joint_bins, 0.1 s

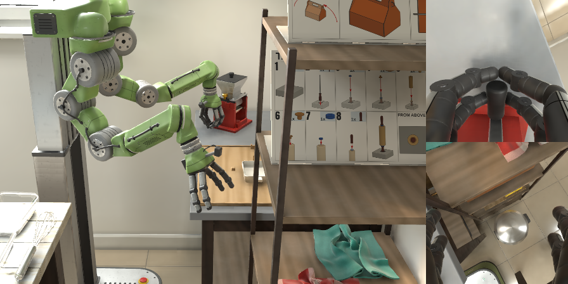R joints 29 -37 71 89 142 115 -131, 453 -402 137, 44 -24 -87, -45 -89 2, 126, tips 18 -74 147, 18 74 147, -18 74 147, -18 -74 147. L joints 31 -21 73 56 48 -130 -14, 442 405 42, 7 2 -100, -86 51 -5, 0, tips 19 8 144, 18 -6 143, -18 -17 146, -18 16 146. Torso joints 742. Base. Camera 439 -1691 869, 0 92 -40, 100 0 2

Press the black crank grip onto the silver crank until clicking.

128 128 128 128 128 128 128 255 128 128 128 128 128 128 128 128 128 128 128 128 129 128 128 128 128 128 127 17 128 128 128 128 128 128 128 128 128 128 128 128 128 128 128 128
